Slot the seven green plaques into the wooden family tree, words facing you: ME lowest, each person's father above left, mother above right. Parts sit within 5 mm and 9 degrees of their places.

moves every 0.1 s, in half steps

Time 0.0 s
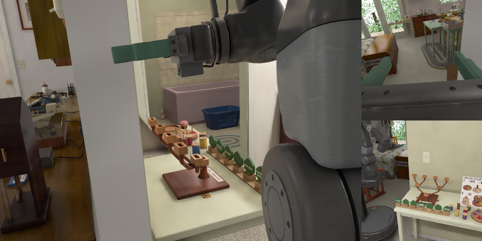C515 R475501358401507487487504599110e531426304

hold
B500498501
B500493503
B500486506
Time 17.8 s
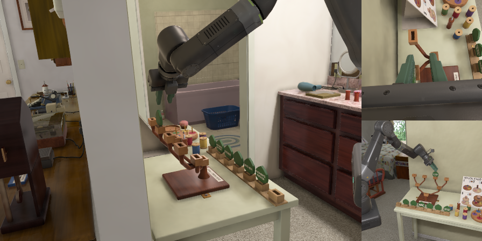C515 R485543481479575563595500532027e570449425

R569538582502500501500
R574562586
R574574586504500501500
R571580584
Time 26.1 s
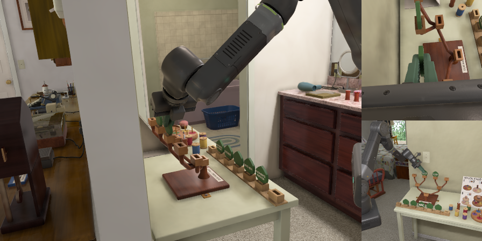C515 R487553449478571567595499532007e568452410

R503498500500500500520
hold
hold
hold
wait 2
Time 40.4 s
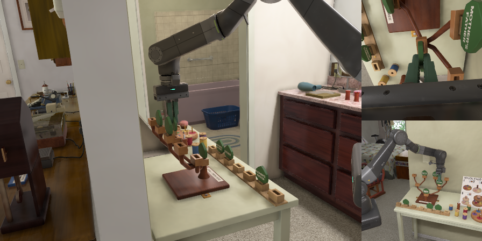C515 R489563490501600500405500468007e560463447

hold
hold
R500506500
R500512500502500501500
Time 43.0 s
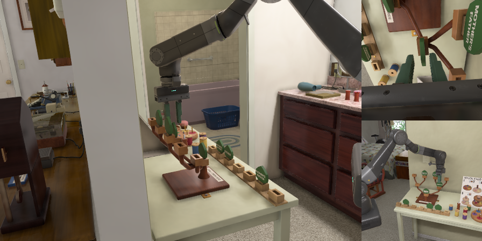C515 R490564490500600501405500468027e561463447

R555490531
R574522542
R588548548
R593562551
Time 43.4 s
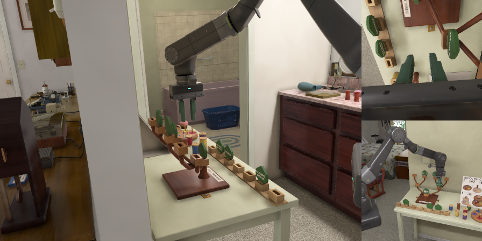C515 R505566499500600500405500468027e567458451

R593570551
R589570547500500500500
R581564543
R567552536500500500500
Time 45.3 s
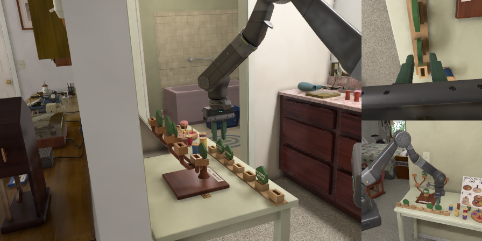C515 R531591513500600500405500468027e571463465

R507534501
R504522501500500500473
R501510498
hold
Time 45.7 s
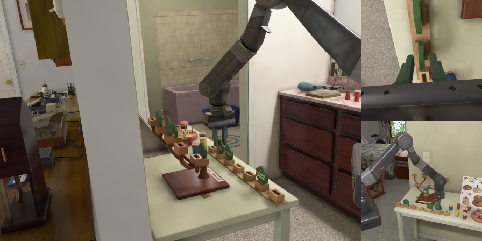C515 R532596514500600500405500468027e569466467

hold
hold
hold
R501496498
R501482498
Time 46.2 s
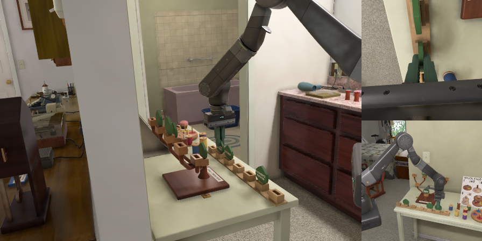C515 R532596514500600500405500468007e569466467

R498466499500498500500
R484446494500486500500
R467432490500472500500
R454432487500448500500
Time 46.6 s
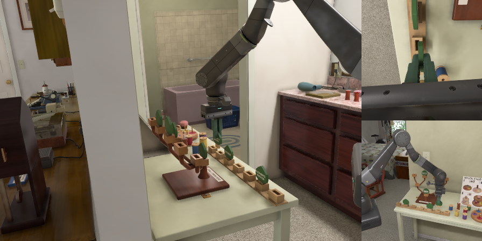C515 R528585513500600500409500458007e571461464

R446438483500426500500
R445446482500414500500
R446452483500412500500
R449456486499412502500
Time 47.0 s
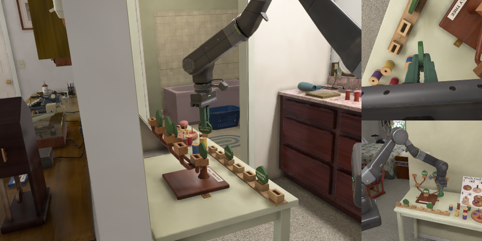C515 R518575510500600500442500419007e570459458

R451458487499410502500
R452460485500410500500
R452464485502410501500
R452466485502408501500
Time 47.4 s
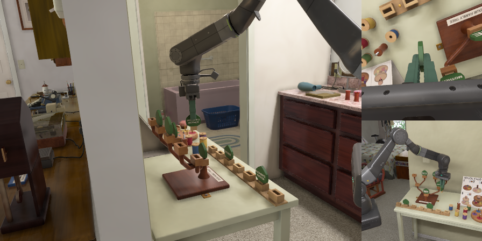C515 R506565506500600500513500401007e568460455

R454466487500408500500
R452466485500410500500
R451464487500410500500
R449464486500410500500
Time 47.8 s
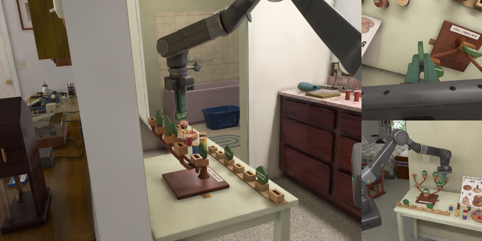C515 R495558504500600500573500431007e564463453

R446466483499410502500
R443466483499410502500
R441468483500412500500
R436470482502420501500
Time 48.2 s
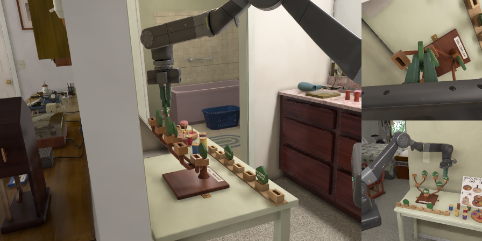C515 R482551500501600500600499491007e558469452

R437474481500430503500
R450484484499448502500
R468494491500468500500
R485500495500486500500
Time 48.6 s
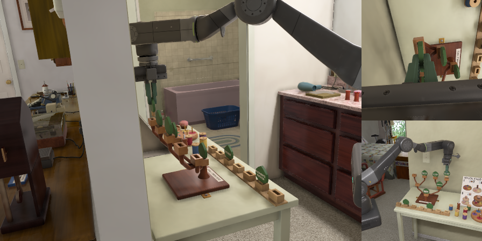C515 R472547497500600500596500529007e551477451

hold
hold
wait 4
R504498501
hold
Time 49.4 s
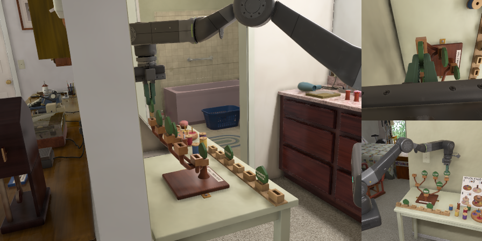C515 R471547497500600500595500532007e550478451

hold
hold
R501506498
R500512497
R500518497
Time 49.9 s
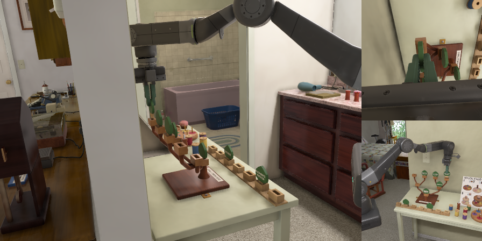C515 R471549497500600500595500532007e550478451

R501520498
R503520500
R503516500
R503510500
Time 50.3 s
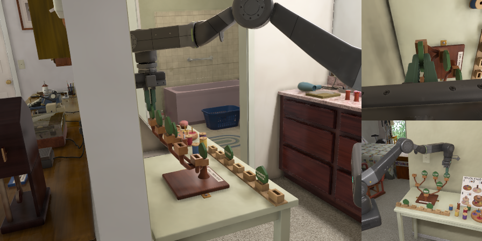C515 R471553497500600500595500532007e550479451

hold
hold
R503498500
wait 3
R501498498500500500520
hold
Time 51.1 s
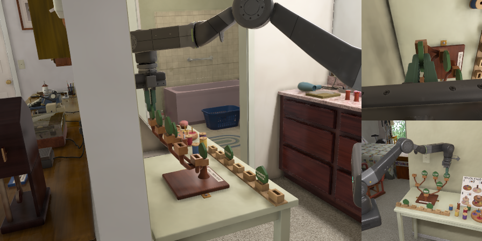C515 R471553497500600500595500532007e550479451

hold
hold
hold
hold
R503494500
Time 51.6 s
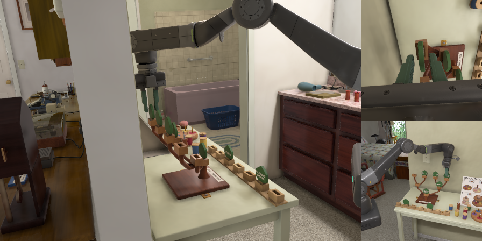C515 R471553497500600500595500532027e550479451

R503482500
R506466500
R516454500
R533458499
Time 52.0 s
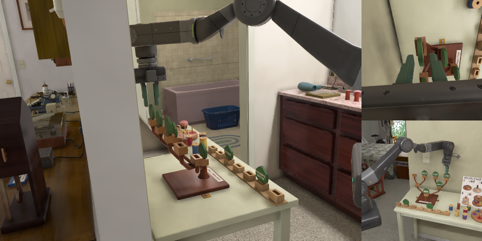C515 R472547497500600500595500532027e551476450

R558484500
R581516501
R597544501
R602562498
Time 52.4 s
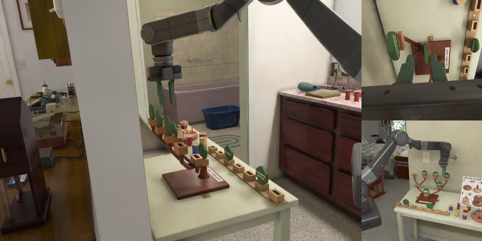C515 R487550497500600500595500532027e562463449

R600570496
R598574499
R598576499
R596578498500500500500
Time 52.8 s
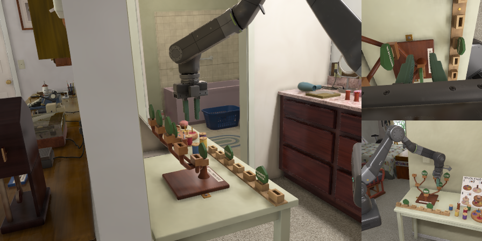C515 R508566497500600500595500532027e570456450

R596578498
R593574498
R585566499
R572552498
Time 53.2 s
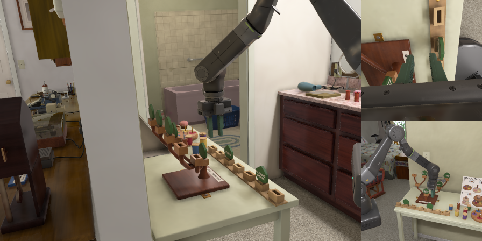C515 R528582496500600500595501532027e573455454

R552532500
R533514499
hold
hold
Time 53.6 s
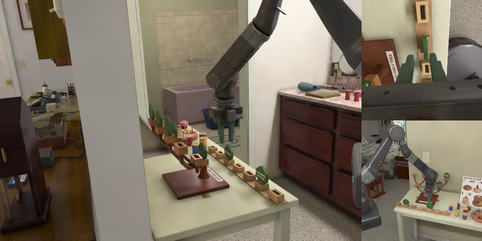C515 R536587496500600500595500532027e574454456

hold
hold
R506506500
R509516502
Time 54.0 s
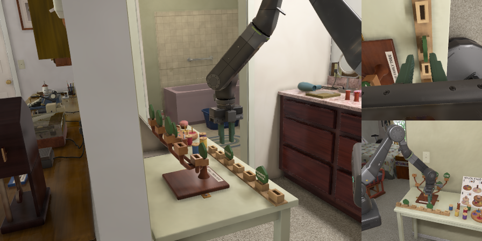C515 R536587496500600500595500532027e574455456

R510528503
R509538502
R507534501
R504522498500500500473
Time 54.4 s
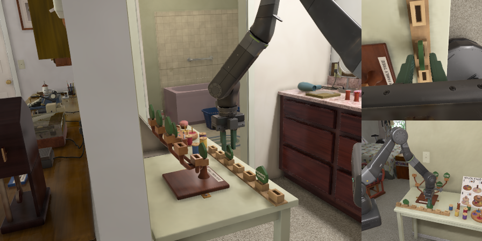C515 R538595497500600500595500532027e571459458

R501508498
hold
hold
hold
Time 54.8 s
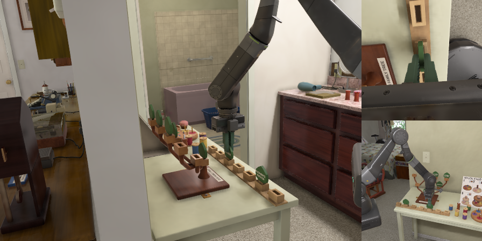C515 R537596497500600500595500532007e570459459

hold
R501496498
R501484498
R500466497500502500500
R492448485500514500500
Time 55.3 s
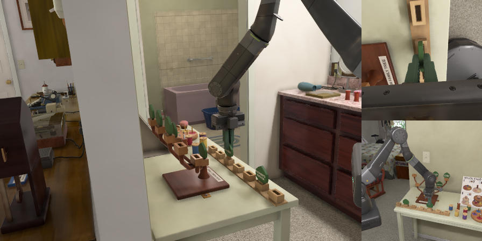C515 R537592497500600500595500531007e572457458

R485438469500532500500
R475438455501556498500
R472448450500574500500
R472458447500584500500
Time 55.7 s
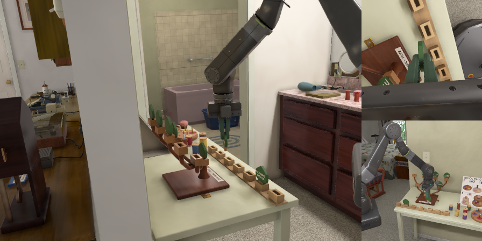C515 R533581490500600500600500501007e576450449

R473464448500588500500
R473468451500590500500
R474472454500590500500
R475474455500590500500
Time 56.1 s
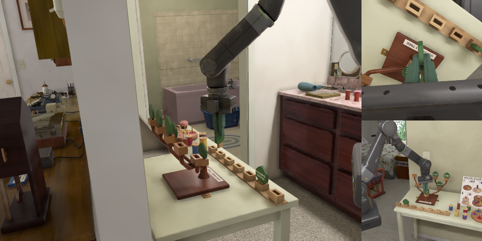C515 R526573478500600500575500434007e578447441

R476476454499590502500
R476476454499590502500
R475478455500590500500
R474480454500592500500
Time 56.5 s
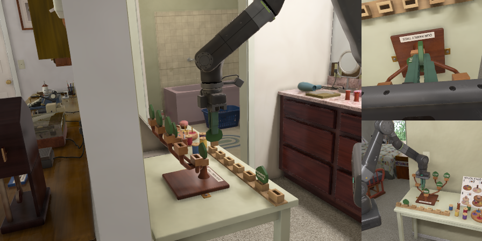C515 R521568468500600500517500402007e578445435

R475482452500592500500
R473482451500590500500
R472482450499590502500
R470484446499588502500
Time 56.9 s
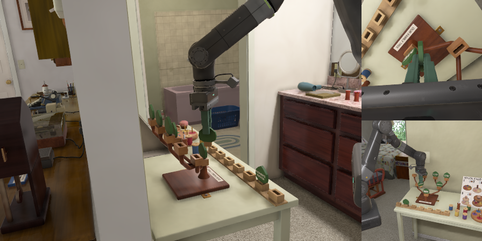C515 R515565459500600500460501409007e578444429

R470486443500588500500
R468492442500582500500
R470496443499572502500
R477498456499552502500
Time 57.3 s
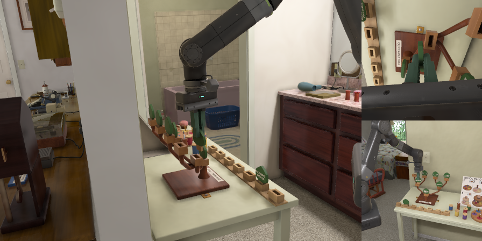C515 R508563445500600500411500455007e576445423

R485500471500530500500
R493500486500514500500
hold
hold
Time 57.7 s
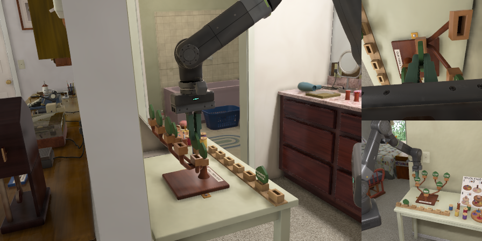C515 R505563441500600500405500468007e574446422

hold
hold
R503506500
R504514501
R504518501
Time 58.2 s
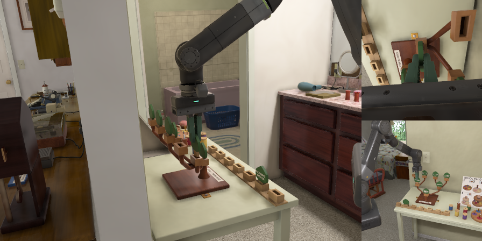C515 R505565441500600500405500468007e574447422

R502518501
R502518501
R502518501500500503500
R503510500
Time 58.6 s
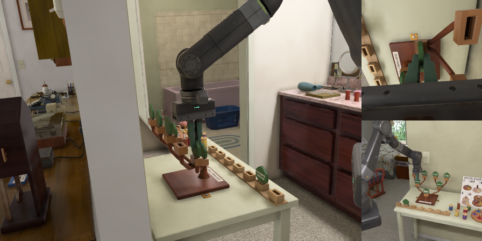C515 R505569441499600500405499468007e572448422

hold
hold
R502498501
hold
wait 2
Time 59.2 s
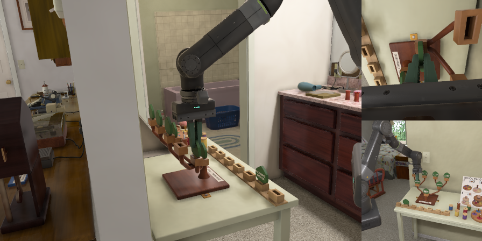C515 R505569441500600500405500468007e572448422

R503498500502500501520
hold
hold
hold
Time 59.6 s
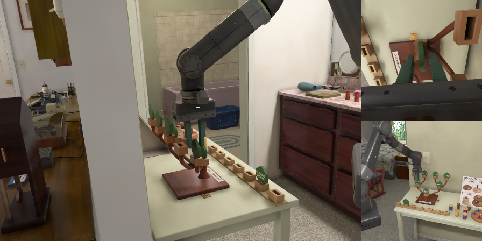C515 R505569441499600501405499468027e572448422

hold
hold
R503494500
R503482500498500499500
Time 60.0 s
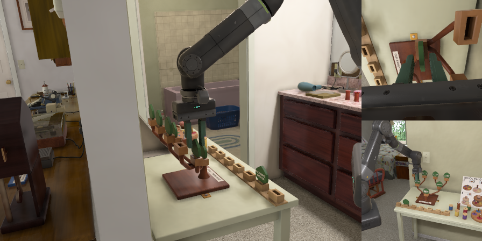C515 R506568441499600501405500468027e572448422

R507468501
R517458501
R536464504
R563490509
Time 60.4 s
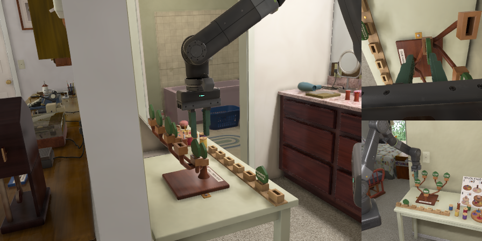C515 R509561442500600500405500468027e578444422

R585520512
R600546512
R606562511
R606570511
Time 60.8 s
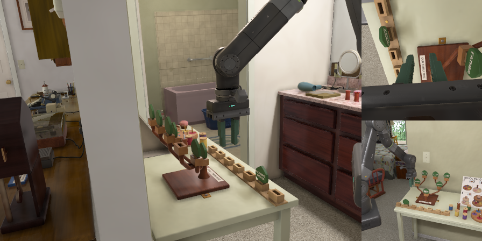C515 R532572445499600500405500468027e584440423

R600570512
R590566511500500497500
R576554510
R553536506
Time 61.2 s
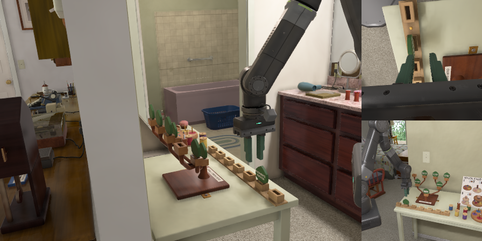C515 R550585447501600500405501468027e581442426

R531518503
R514506502
hold
hold
R504506501
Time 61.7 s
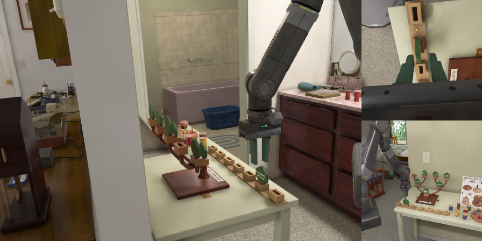C515 R552587447501600500405501468027e580443427

R509516502
R510530503
R510538503500500503500
R506534502
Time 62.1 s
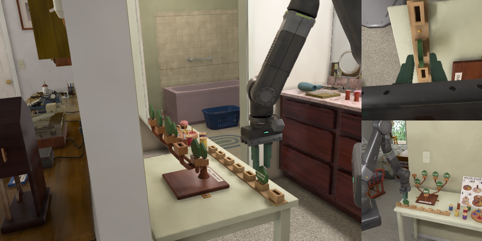C515 R554592448501600500405501468027e575446428

R503522500500500500473
hold
R503502500
hold
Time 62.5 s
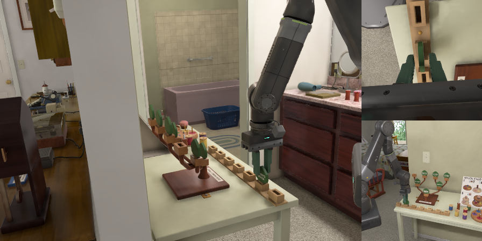C515 R554596448500600500405500468016e572449429

hold
hold
R500496500
R500482500
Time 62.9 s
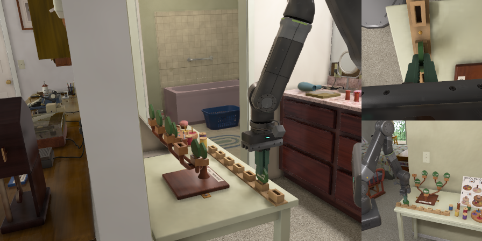C515 R554595448500600500405500468007e572448429

R498466499500498500500
R485446493502488501500
R469434487500472500500
R456432481500446500500
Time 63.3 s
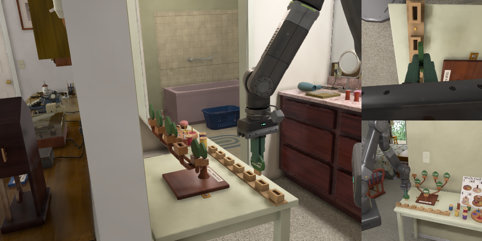C515 R551585447500600500409500459007e581442426

R449438480500426500500
R447446479500416500500
R449454480500412500500
R452458480500410500500
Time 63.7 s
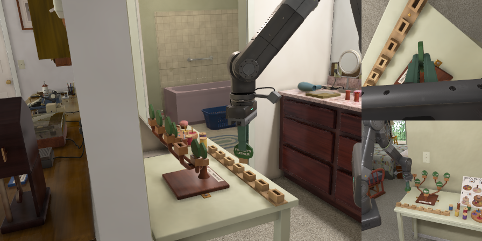C515 R538572442500600501456500410007e587438422

R453460481500410500500
R453462481500410500500
R455464482500410500500
R455464482500410500500
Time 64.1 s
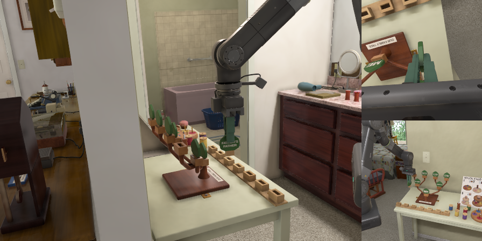C515 R529565438500600501513501401007e588438420

R455466482500410500500
R453466481498408499500
R452466480498408499500
R452466480499410502500
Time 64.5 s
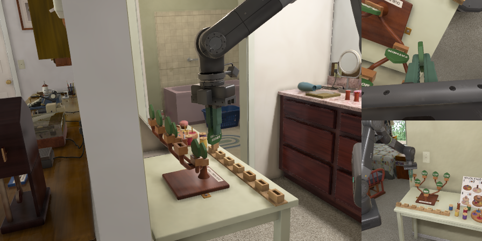C515 R517557433501600500578500438007e586439418

R450466478499410502500
R446466477500410500500
R441468476500412500500
R439470477499420502500
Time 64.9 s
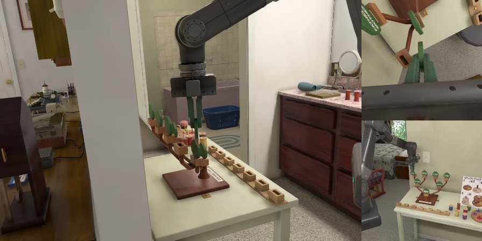C515 R504550428501600500600499499007e582441416

R441474476499430502500
R453484481500450503500
R469494487502468501500
R487498494
